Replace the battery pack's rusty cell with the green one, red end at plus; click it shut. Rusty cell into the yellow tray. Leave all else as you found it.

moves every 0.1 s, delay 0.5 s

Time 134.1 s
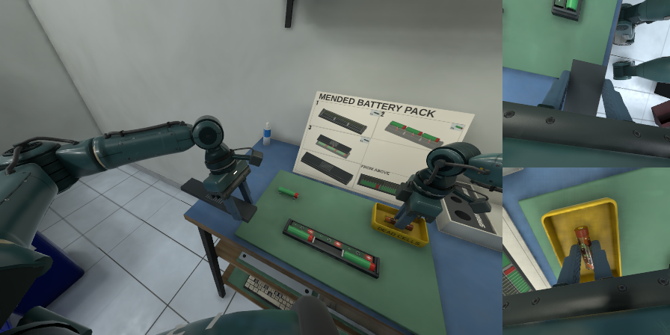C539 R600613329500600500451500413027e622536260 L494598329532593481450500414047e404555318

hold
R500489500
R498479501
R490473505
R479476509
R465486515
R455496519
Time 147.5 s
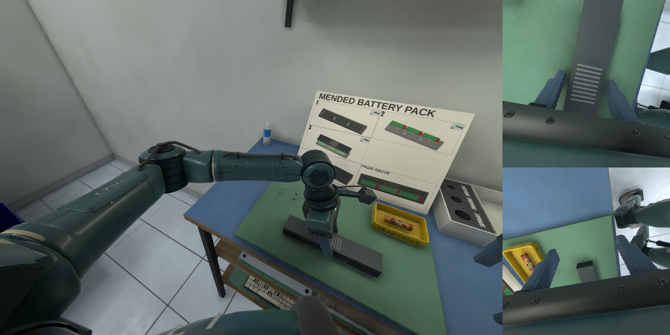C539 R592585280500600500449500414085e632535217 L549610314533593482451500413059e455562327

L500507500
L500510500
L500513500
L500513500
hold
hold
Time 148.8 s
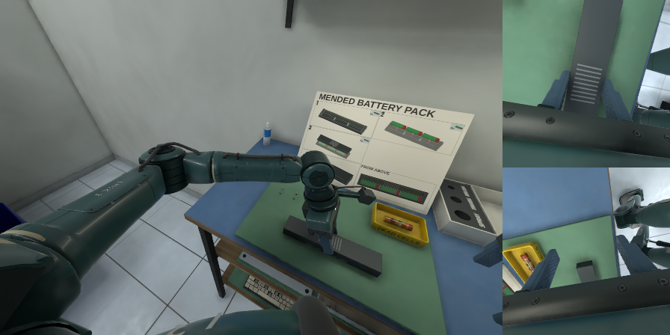C539 R592585280500600500449500414085e632535217 L549610314533593482450500413047e455562327

hold
hold
hold
L500504500
L500508500500500500519
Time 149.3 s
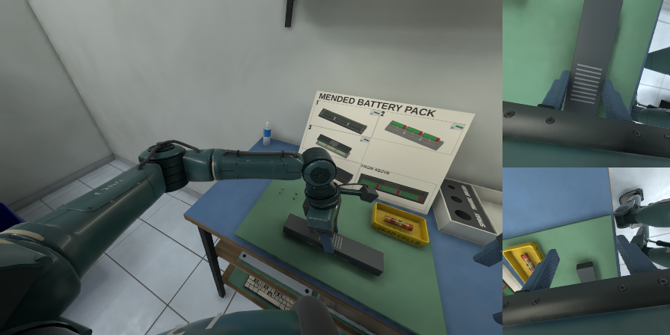C539 R592585280500600500449500414085e632535217 L549608314532593482450500413047e455561327

hold
L500502500
hold
L499499500
L497490501
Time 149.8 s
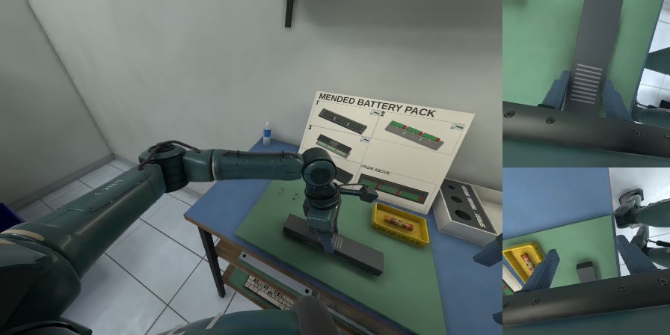C539 R592585280500600500449500414085e632535217 L549610314533593482450500413050e455562327

L494479503500500500504
L483471505
L472467507500500500510
L461470508e462485504
L455475508499500500506e456485502
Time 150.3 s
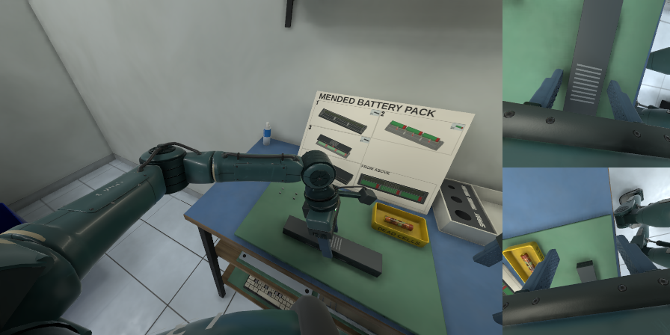C539 R592585280500600500449500414085e632535217 L548609314533593482450500413066e455561327

L453478508e455490498
L456481508500500501503e460491496
L466485506
L476490504
L488494502499500500500
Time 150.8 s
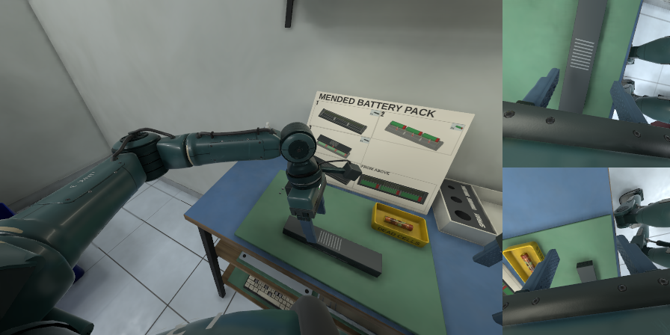C539 R592585280500600500449500414085e632535217 L535595317533593482451501413080e445556329

hold
hold
hold
hold
hold
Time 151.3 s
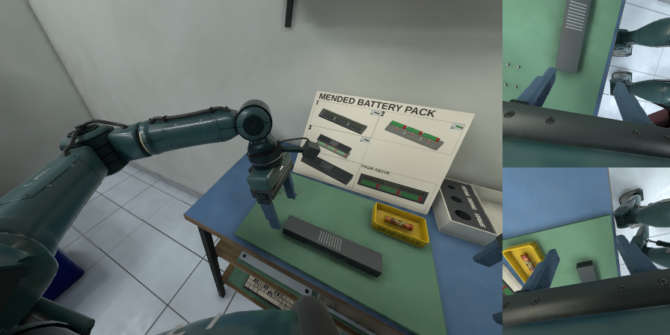C539 R592585280500600500449500414085e632535217 L517587321533593482451501413085e425551327

hold
hold
hold
hold
hold
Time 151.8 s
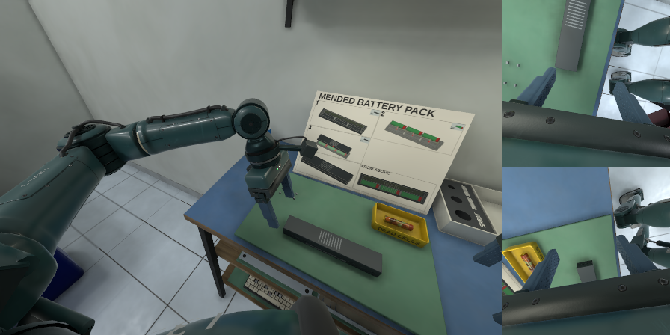C539 R592585280500600500449500414085e632535217 L517587321533593482451500413085e425551327

hold
hold
hold
hold
hold
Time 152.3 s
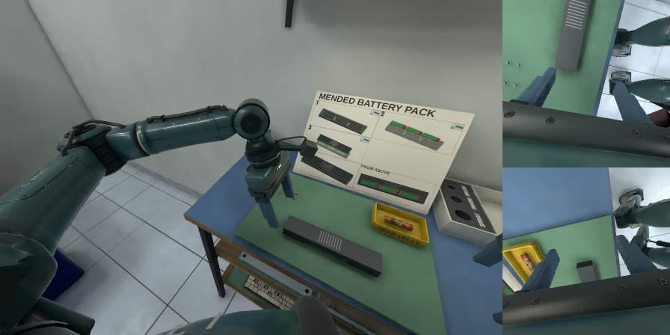C539 R592585280500600500449500414085e632535217 L517587321533593482451500413085e425551327

done
